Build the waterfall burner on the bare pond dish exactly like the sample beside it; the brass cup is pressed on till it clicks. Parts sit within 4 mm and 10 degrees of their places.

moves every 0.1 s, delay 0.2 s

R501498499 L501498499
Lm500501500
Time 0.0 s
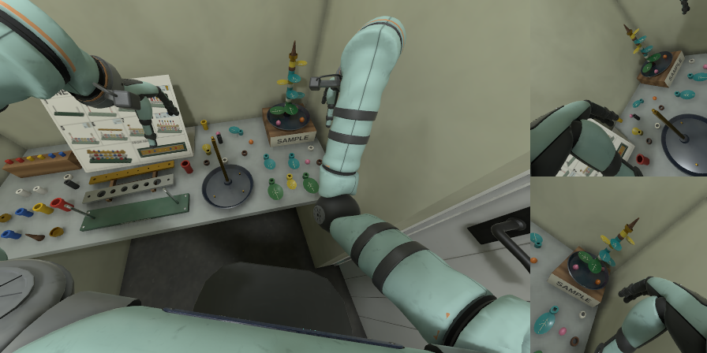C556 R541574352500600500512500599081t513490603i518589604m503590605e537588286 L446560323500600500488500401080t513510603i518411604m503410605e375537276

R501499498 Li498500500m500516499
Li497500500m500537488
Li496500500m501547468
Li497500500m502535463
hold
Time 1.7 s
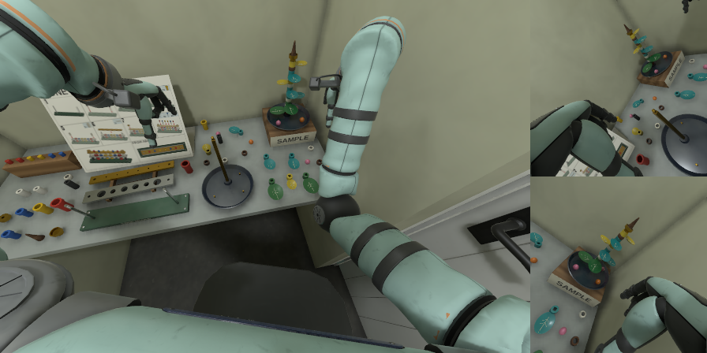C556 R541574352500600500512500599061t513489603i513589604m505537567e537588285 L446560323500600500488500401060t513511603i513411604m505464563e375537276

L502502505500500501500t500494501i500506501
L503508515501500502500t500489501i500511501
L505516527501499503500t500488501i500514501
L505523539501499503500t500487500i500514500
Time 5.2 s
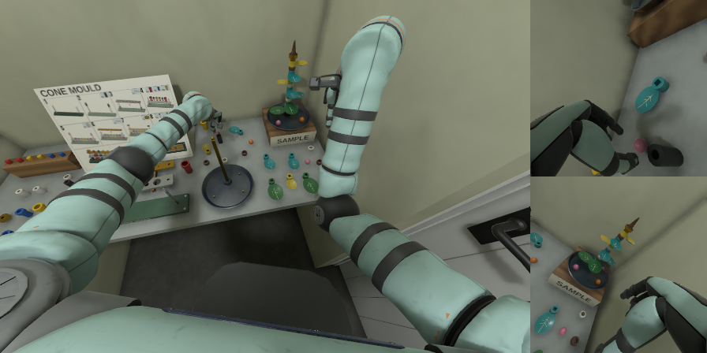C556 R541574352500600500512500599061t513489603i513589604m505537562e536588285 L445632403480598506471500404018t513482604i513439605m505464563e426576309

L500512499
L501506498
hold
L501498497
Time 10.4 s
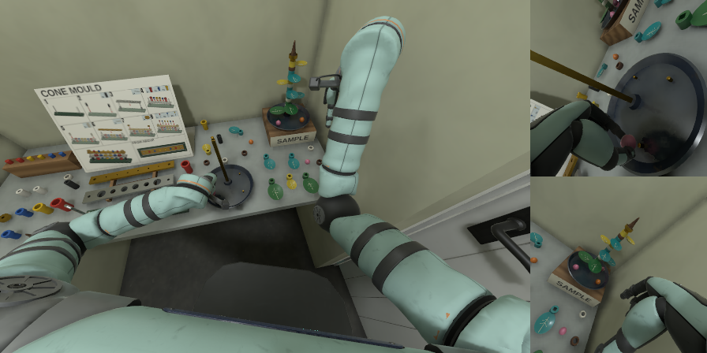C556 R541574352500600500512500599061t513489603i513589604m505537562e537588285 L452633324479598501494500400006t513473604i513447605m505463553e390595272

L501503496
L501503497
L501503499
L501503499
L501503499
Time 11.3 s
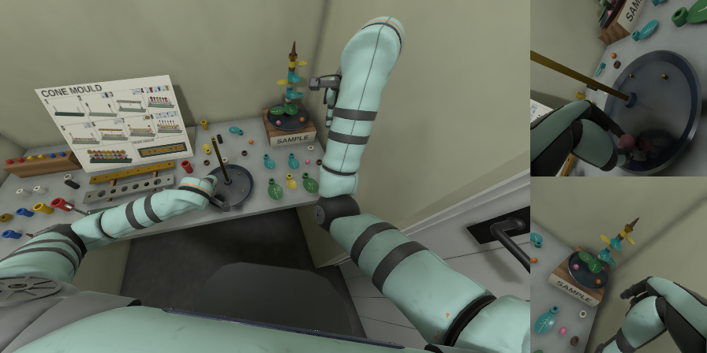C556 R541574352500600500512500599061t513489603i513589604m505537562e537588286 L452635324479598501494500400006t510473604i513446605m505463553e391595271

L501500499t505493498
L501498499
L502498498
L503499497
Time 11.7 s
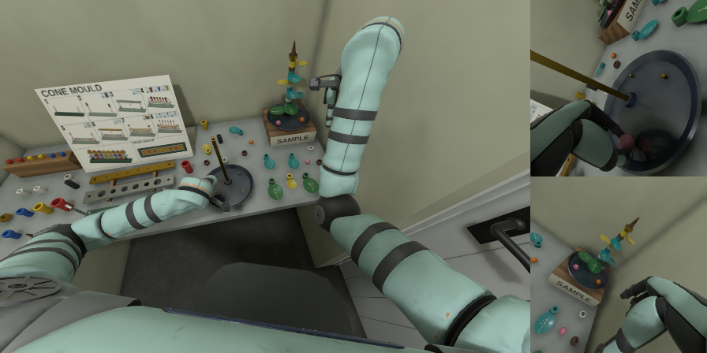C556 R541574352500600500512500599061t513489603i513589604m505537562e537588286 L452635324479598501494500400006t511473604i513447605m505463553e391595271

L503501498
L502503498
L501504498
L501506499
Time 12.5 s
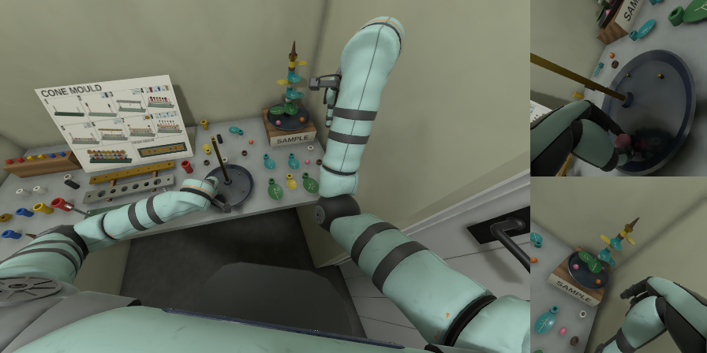C556 R541574352500600500512500599061t513489603i513589604m505537562e537588286 L453636323479598501494500400006t513473604i513446605m505463553e391596271

hold
L500500500
L499499501
L497499502
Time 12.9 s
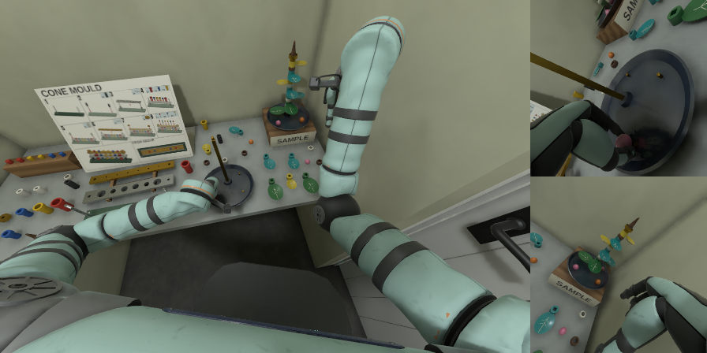C556 R541574352500600500512500599061t513489603i513589604m505537562e537588286 L453637323480598501494500400006t514474604i513447605m505463553e391596270

L497500502
L499501501
L499503500
L499504500
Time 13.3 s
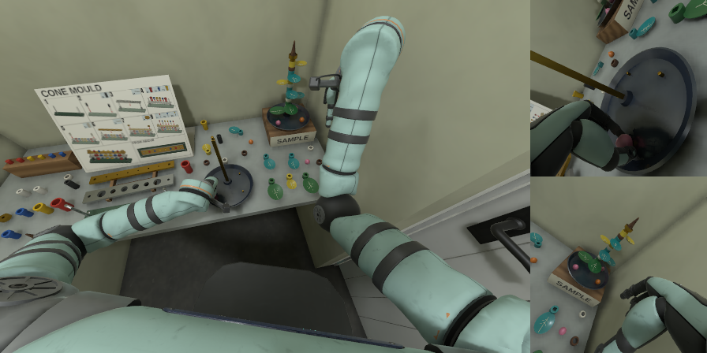C556 R541574352500600500512500599061t513489603i513589604m505537562e537588286 L452637324480598501494500400007t515475604i513448605m505463553e390596270

hold
Lt499492498
hold
hold
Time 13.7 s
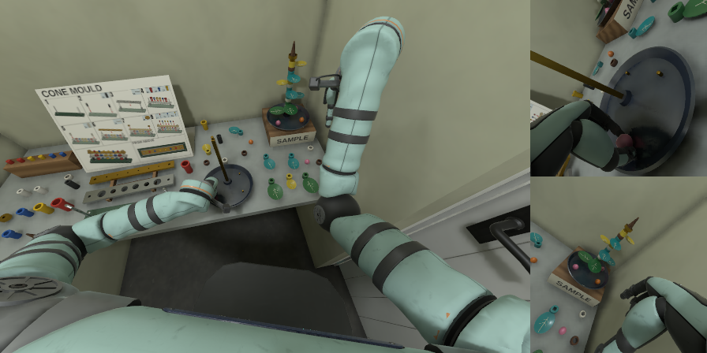C556 R541574352500600500512500599061t513489603i513589604m505537562e537588286 L452638324480598501494500400007t514475604i513448605m505463553e390596271

L499497500e499497503
L499493500
L500493500
L502496499
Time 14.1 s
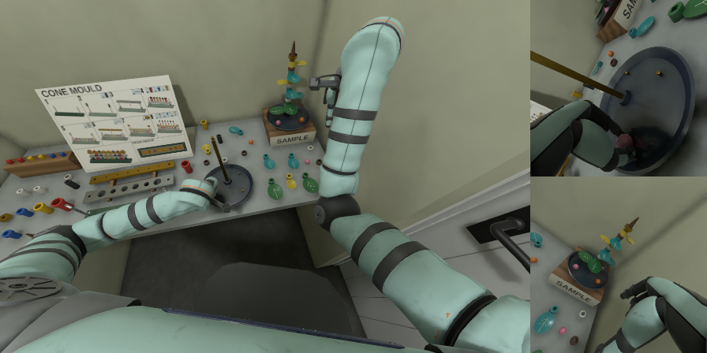C556 R541574352500600500512500599061t513489603i513589604m505537562e537588286 L452637324480598501494500400007t514475604i513448605m505463553e390595271

L502499499
L501501499
L501502499
L501503499
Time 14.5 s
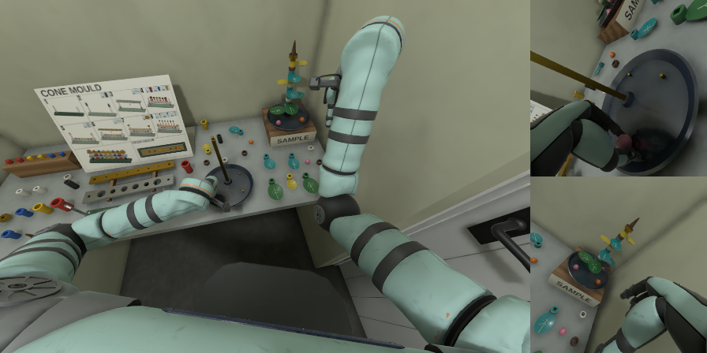C556 R541574352500600500512500599061t513489603i513589604m505537562e537588286 L452636324480598501494500400007t513474604i513447605m505463553e391595271

L501502500
hold
hold
hold
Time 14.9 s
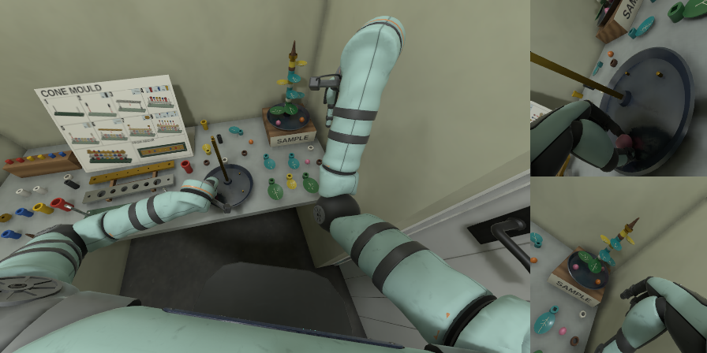C556 R541574352500600500512500599061t513489603i513589604m505537562e537588286 L452638324479598501494500400007t513475604i513448605m505463553e391596271

L500495500
L500492499
L500493498
L499497497
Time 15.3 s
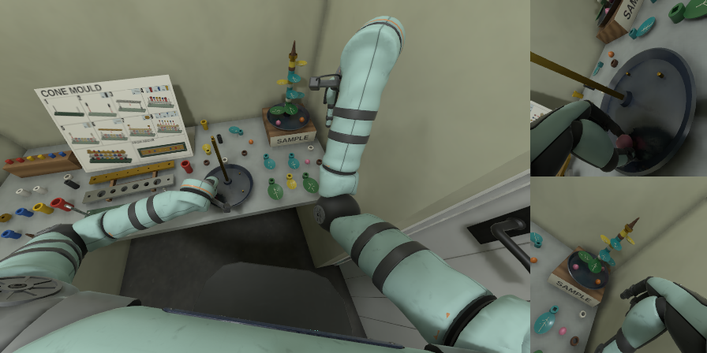C556 R541574352500600500512500599061t513489603i513589604m505537562e537588286 L452636324480598501494500400007t513475604i513448605m505463553e391595271

L499500497
L500502498
L501502498
L501503499
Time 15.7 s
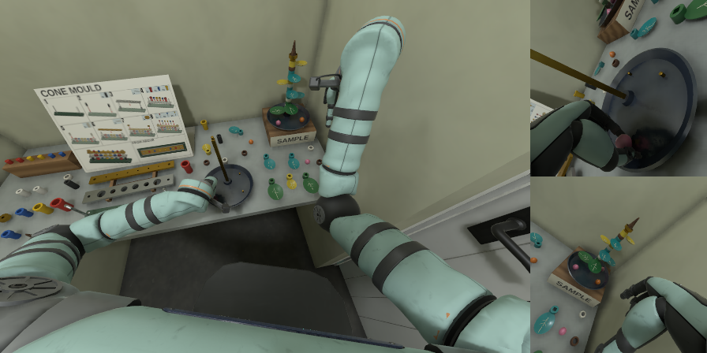C556 R541574352500600500512500599061t513489603i513589604m505537562e537588286 L452637323479598501494500400007t513474604i513447605m505463553e390595270

L501502499
hold
hold
L500498499
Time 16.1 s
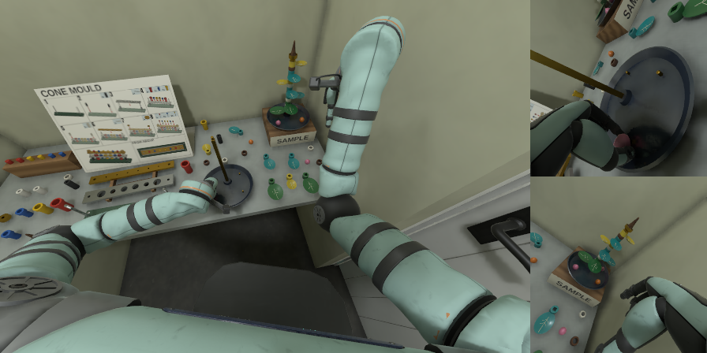C556 R541574352500600500512500599061t513489603i513589604m505537562e537588286 L452637323479598501494500400006t513473604i513446605m505463553e390596270

L500497499
L501497501
L501498503
L501500502
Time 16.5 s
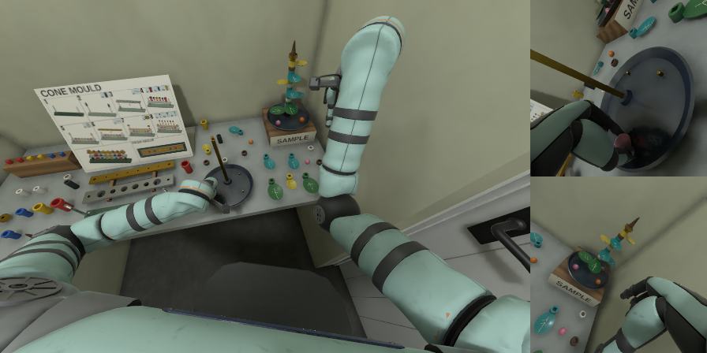C556 R541574352500600500512500599061t513489603i513589604m505537562e537588285 L452637323480598501494500400006t513473604i513446605m505463553e390595270

L501501501
L500503501
L500504500
hold
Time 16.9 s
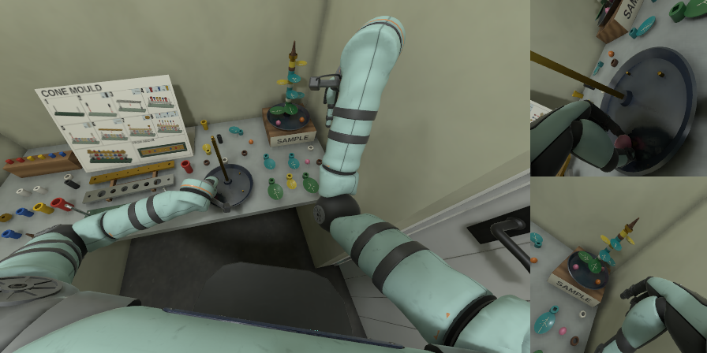C556 R541574352500600500512500599061t513489603i513589604m505537562e537588286 L452638324480598501494500400007t512475604i513448605m505463553e391596271

hold
hold
L500497500
L500492500
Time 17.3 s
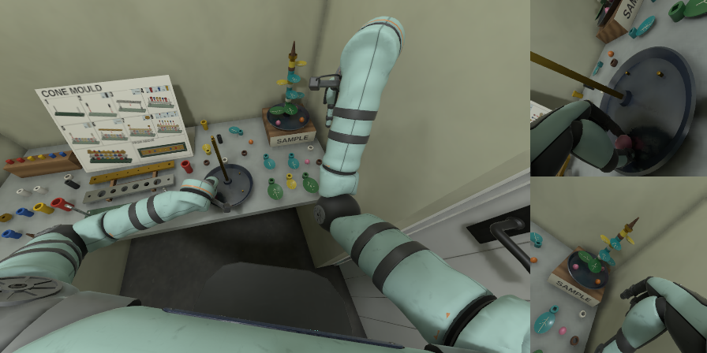C556 R541574352500600500512500599061t513489603i513589604m505537562e537588286 L452638324479598501494500400007t512475604i513448605m505463553e390596271

L499492499
L499495497
L500499496t502491498
L501501498
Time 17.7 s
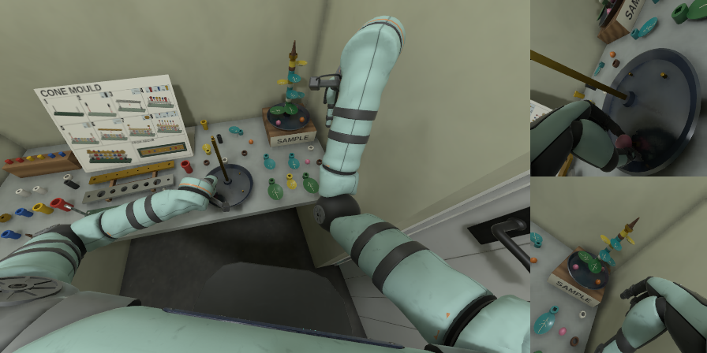C556 R541574352500600500512500599061t513489603i513589604m505537562e537588285 L452636324480598501494500400007t513475604i513447605m505463553e390595270

L501502499
L501503499
Le500498503
hold
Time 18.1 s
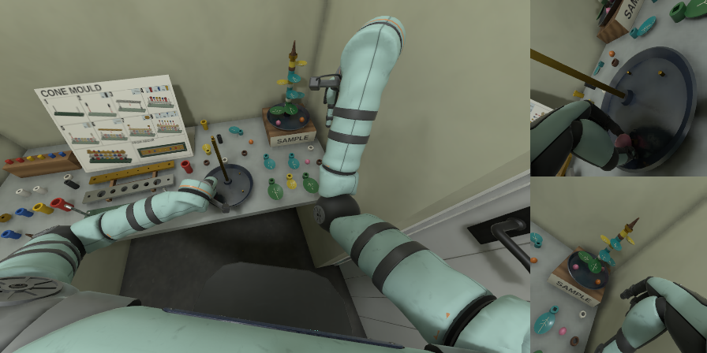C556 R541574352500600500512500599061t513489603i513589604m505537562e537588286 L452637323479598501494500400006t514474604i513447605m505463553e390596270

hold
L500497499
L500495499
L502496499t499493498
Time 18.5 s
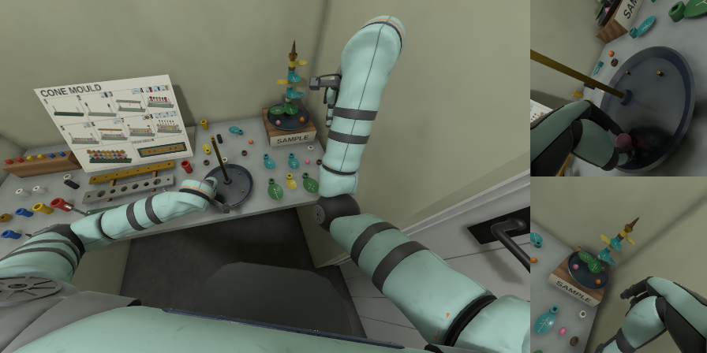C556 R541574352500600500512500599061t513489603i513589604m505537562e537588286 L452637323479598501494500400006t514474604i513447605m505463553e390595271

L504498499
L503500499
L502501499
L501502499
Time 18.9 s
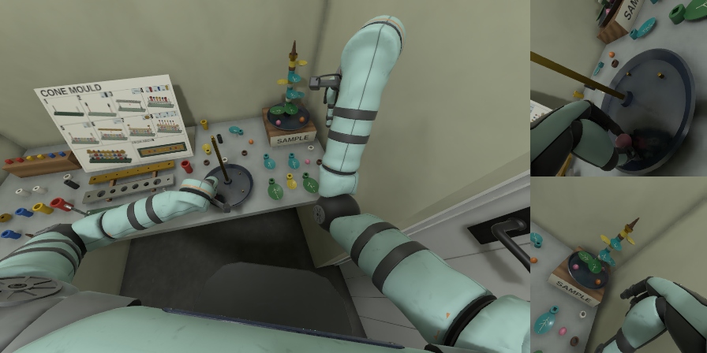C556 R541574352500600500512500599061t513489603i513589604m505537562e537588286 L452637323480598501494500400006t513474604i513447605m505463553e391595271

L501503499
hold
hold
hold
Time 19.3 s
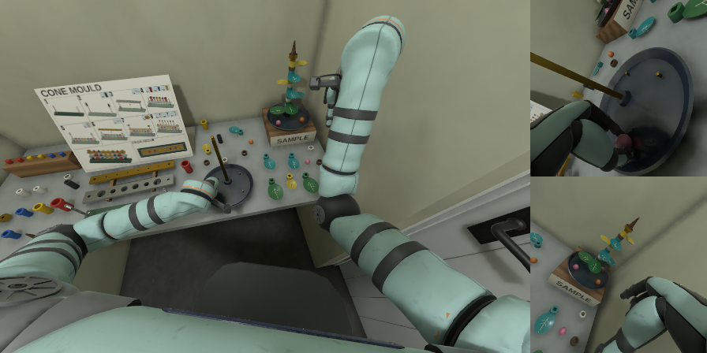C556 R541574352500600500512500599061t513489603i513589604m505537562e537588286 L452638324479598502494500400006t512474604i513447605m505463553e391596271

L501497499
L500493498
L500493497
L499497496
L500500497
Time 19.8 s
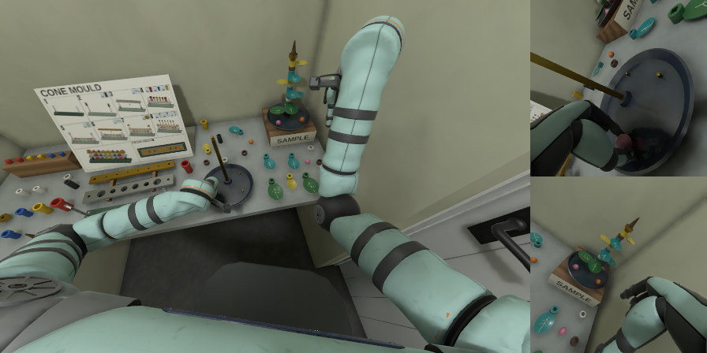C556 R541574352500600500512500599061t513489603i513589604m505537562e537588285 L452636323480598501494500400006t512474604i513447605m505463553e391595270

L501501498
L501502498
L500503498
hold
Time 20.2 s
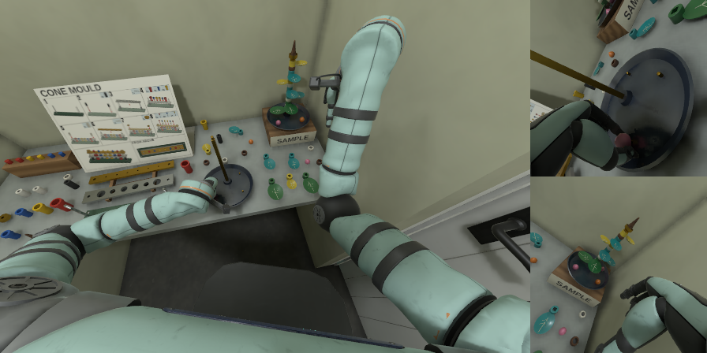C556 R541574352500600500512500599061t513489603i513589604m505537562e537588285 L452637323480598501494500400006t513473604i513445605m505463553e390595270

hold
L501495498
L501490498
L500491499
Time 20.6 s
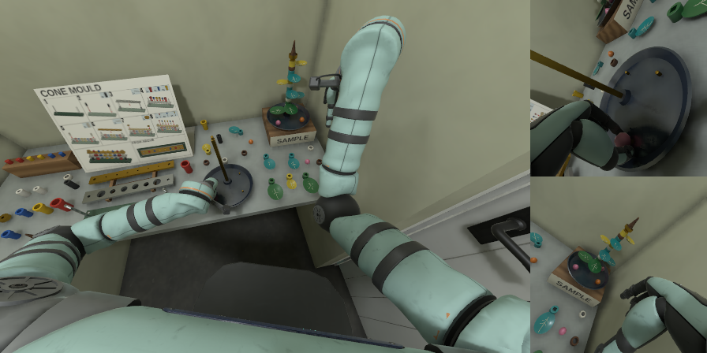C556 R541574352500600500512500599061t513489603i513589604m505537562e537588285 L452637323479598501494500400005t513472604i513445605m505463553e390596270

Lt501495499i501510498
L501498499
hold
L501498500500500501500
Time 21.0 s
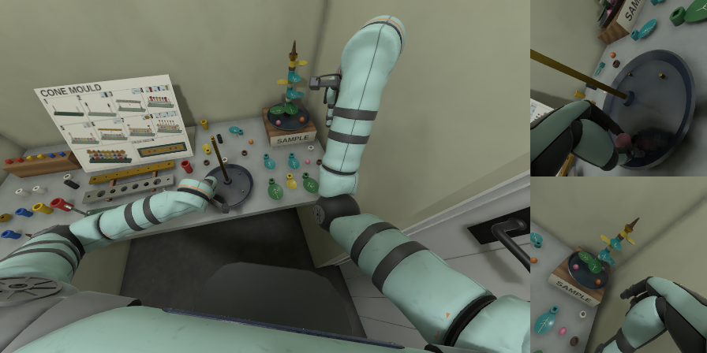C556 R541574352500600500512500599061t513489603i513589604m505537562e537588286 L452635323480598501494500400006t513473604i513446605m505463552e390595270

L501495501498500503500
L501492502497500504500t500492498i501507498
L501493501
L502496499499500501500
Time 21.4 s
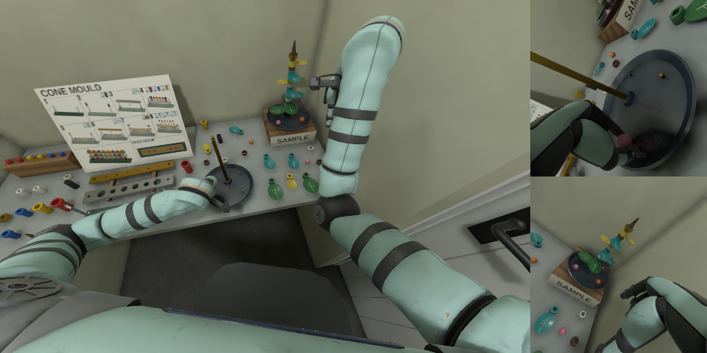C556 R541574352500600500512500599061t513489603i513589604m505537562e537588286 L452634323477597499494498400006t513474604i513447605m505463552e392596272

hold
hold
L501501499501500499500
L503503499
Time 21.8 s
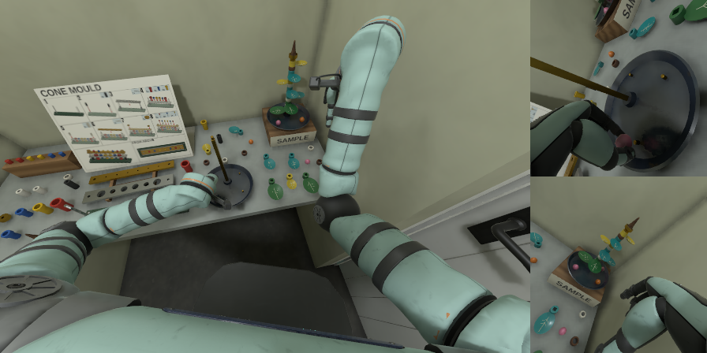C556 R541574352500600500512500599061t513489603i513589604m505537562e537588285 L452633323475597498494496400006t513474604i513447605m505463552e392596273

L502503498
L501503499
L501502499
L501501499
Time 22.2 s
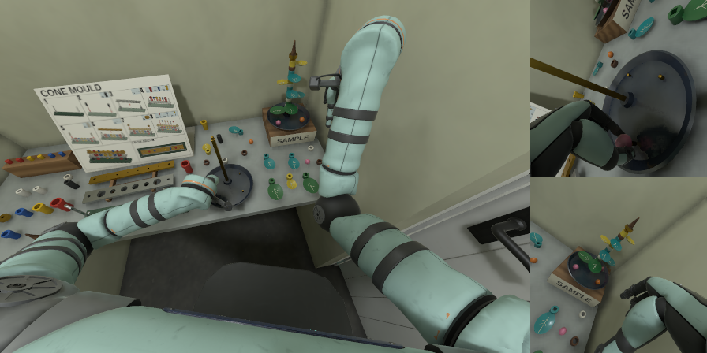C556 R541574352500600500512500599061t513489603i513589604m505537562e537588285 L453635323476597499494497400006t513474604i513447605m505463552e392597272

hold
L500500499
hold
hold
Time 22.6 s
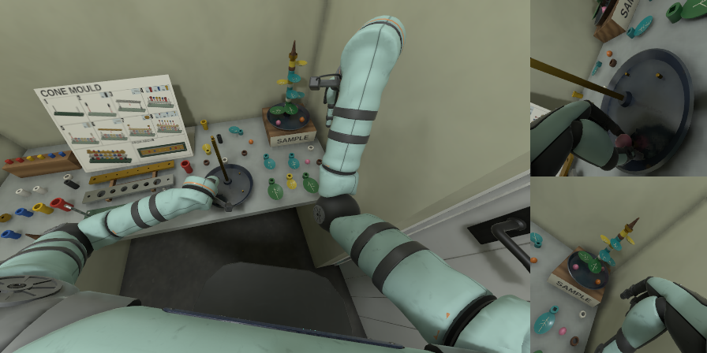C556 R541574352500600500512500599061t513489603i513589604m505537562e537588286 L453636323476597499494497400006t513474604i513447605m505463552e393597272

L501502499
L501504499
hold
L501501499
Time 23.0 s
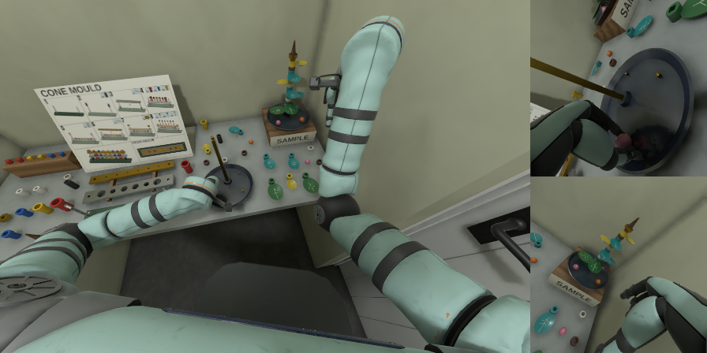C556 R541574352500600500512500599061t513489603i513589604m505537562e537588286 L453637323476597499494497400006t512474604i513447605m505463552e393597272

hold
hold
Lt501496499i501504499
Lt500501500i500501500
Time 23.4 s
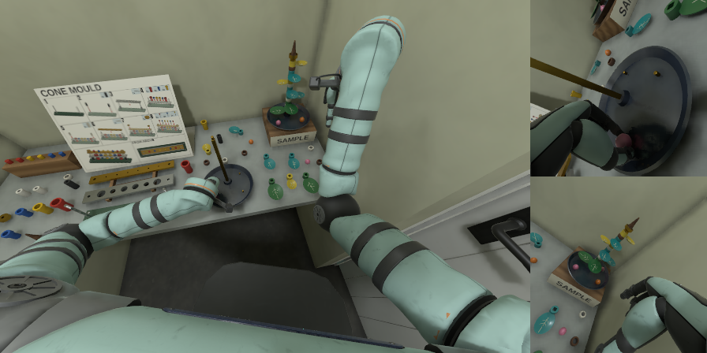C556 R541574352500600500512500599061t513489603i513589604m505537562e537588286 L453637323476597499494497400006t512474604i513447605m505463552e393597271

Li500499500
Lt500502500i500498500
Lt500502500i500497500
Lt500503500i500496500
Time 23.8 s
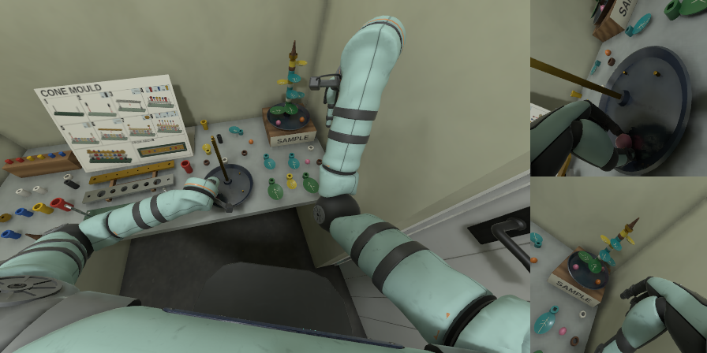C556 R541574352500600500512500599061t513489603i513589604m505537562e537588286 L453637323476597499494497400008t512475604i513446605m505463552e393597271

Lt500503500i500495500
Li500494500
hold
Li500495501
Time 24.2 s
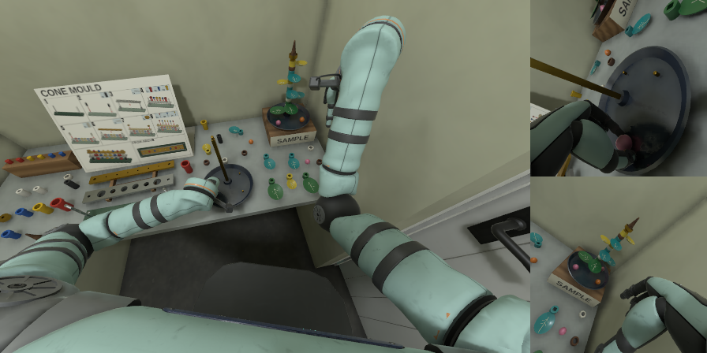C556 R541574352500600500512500599061t513489603i513589604m505537562e537588286 L453638323476597499494497400012t512478604i513444605m505463552e393597272

L499493500500500499500
L498482501500500497500e494490504
L494470508500500494500t501501500i500501500m500501504e488481507
L487461518499500490500i500503500m500501506
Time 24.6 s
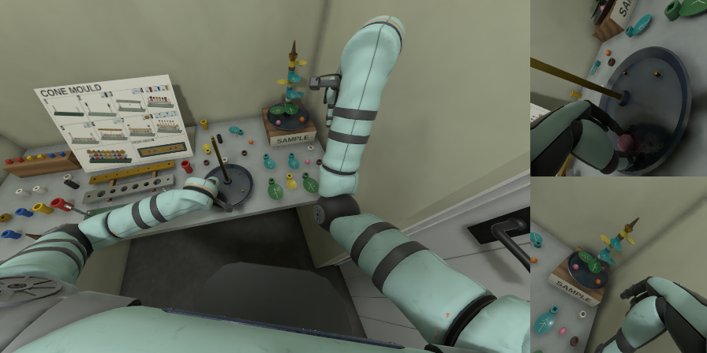C556 R541574352500600500512500599061t513489603i513589604m505537562e537588286 L452637323477597498494497400015t512479604i513439605m505463552e392597271

L482459528499500487500m500501507
L482460537499502485500m500500505
L486464544499504484500m500500502
L493470549499505483500m500500502
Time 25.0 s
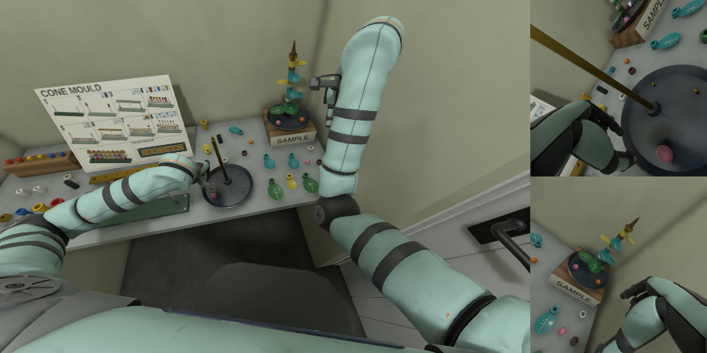C556 R541574352500600500512500599061t513489603i513589604m505537562e537588286 L448622331491600497493497400014t513479604i513441606m506464558e384585274

L502478553499505484500
L512488554499506486500m500500502
L522498552500506487500m500499501
L530507548500504489500
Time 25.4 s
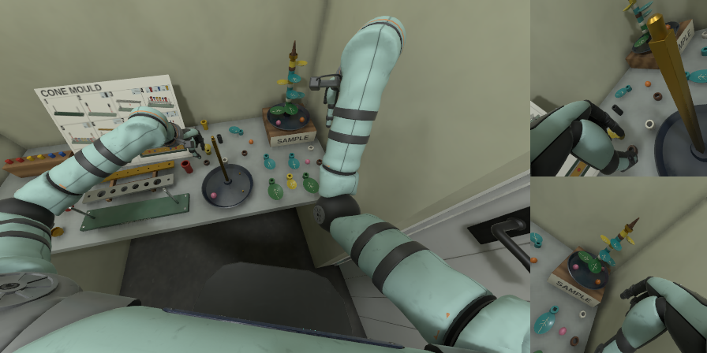C556 R541574352500600500512500599061t513489603i513589604m505537562e537588286 L446609356518598494484496401014t513480604i513441606m506464561e387578283

L536514544500502491500
L539520538501500493500
L540525532501499494500
L539529526501498495500
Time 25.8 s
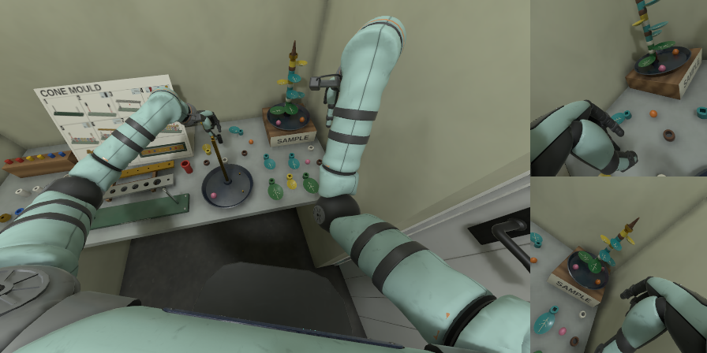C556 R541574352500600500512500599061t513489603i513589604m505537562e537588285 L457611374532594490478497402015t513480604i513441606m506463562e400582293

L533528518501497496500
L524524510501497498500
L514516504501498499500
L507508500
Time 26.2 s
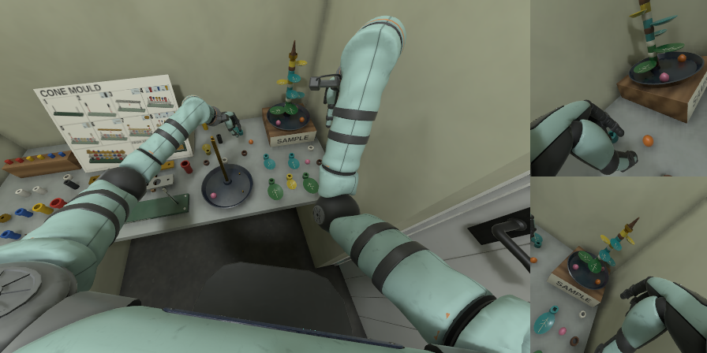C556 R541574352500600500512500599061t513489603i513589604m505537562e536588285 L474624388541591491481499402015t513480604i513441606m506463562e421586302

hold
hold
hold
L508505501t500503500i500498500
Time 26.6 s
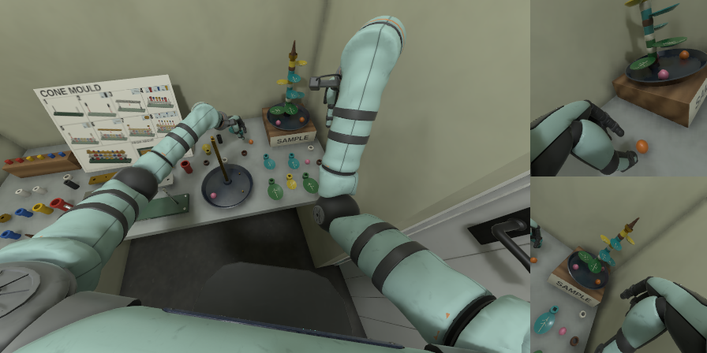C556 R541574352500600500512500599061t513489603i513589604m505537562e536588285 L476627389542590492482500402015t513480604i513441606m506463562e423587302

L514512503
L514516503
L510517502
L506516500
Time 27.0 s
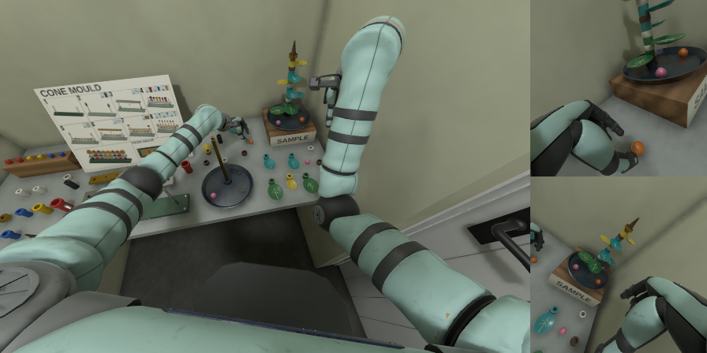C556 R541574352500600500512500599061t513489603i513589604m505537562e536588285 L480632390542591492482500402018t513482604i513440606m506463562e428587303

L503513499
L501507498
hold
hold
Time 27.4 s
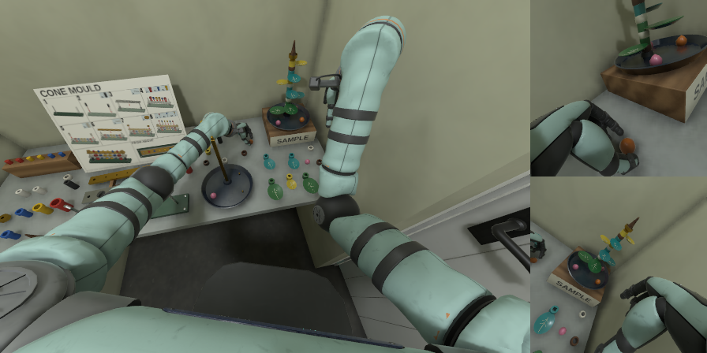C556 R541574352500600500512500599061t513489603i513589604m505537562e536588285 L482639391542591492482500402019t513483604i513439606m506463562e432588303

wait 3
L500497498
hold
hold
Lt500497500i500504500
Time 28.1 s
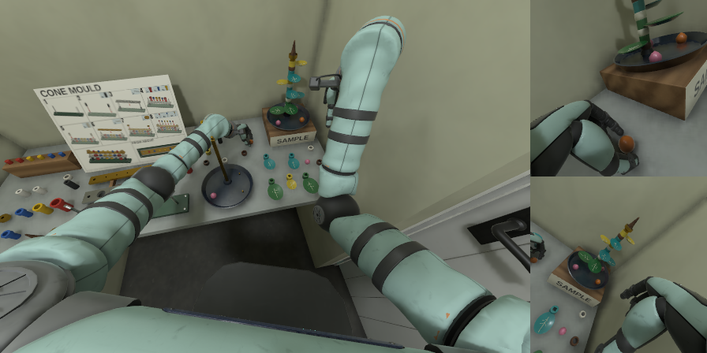C556 R541574352500600500512500599061t513489603i513589604m505537562e536588285 L482639391542591492482500402019t513482604i513439606m506463562e432588303

Lt500495500i500506500
Lt500495500i500506500
Lt500495500i500507500
Lt500496500i500506500
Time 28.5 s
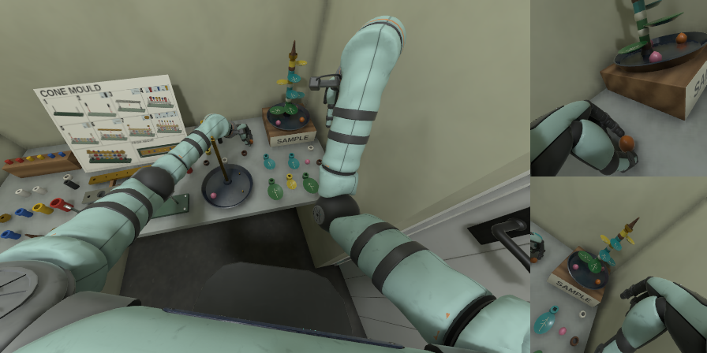C556 R541574352500600500512500599061t513489603i513589604m505537562e536588285 L482639391542591492482500402012t513479604i513444606m506463562e432588303

Lt500496500i501507500
Lt500498499i501505498
Lt500493498i501508497m500500498
Lt501491498i501508497m500500497
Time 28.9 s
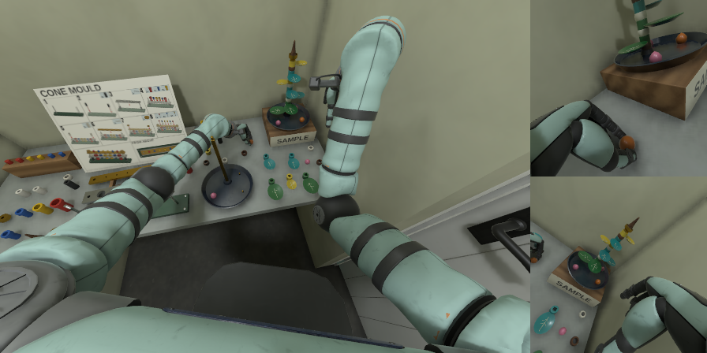C556 R541574352500600500512500599061t513489603i513589604m505537562e536588285 L482639391542591492482500402009t513477605i513448606m506463562e432588303

Lt501490498i501508498
L501496498m500500497
L500486498
L500474498500499500500m500500497
